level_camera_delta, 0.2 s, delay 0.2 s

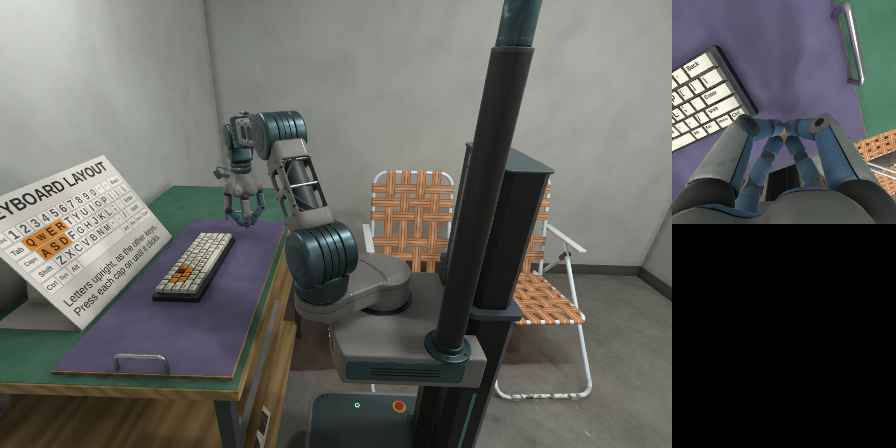R -270 460 969, 0 100 0, 95 0 32, 11, tips 0 -14 158, 15 0 158, 0 16 158, -15 0 157. Base. Camera 529, 1 43 90, 100 -2 0

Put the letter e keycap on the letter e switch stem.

R459490407499582500489t500503499i497500499m500496498r503500499 B500500500
